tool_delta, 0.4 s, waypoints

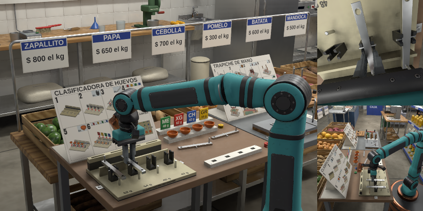R -107 701 1449, 0 100 0, -83 0 -56, 15. Camera 767, 0 32 95, 100 0 0

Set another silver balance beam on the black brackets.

R501500499500500500519
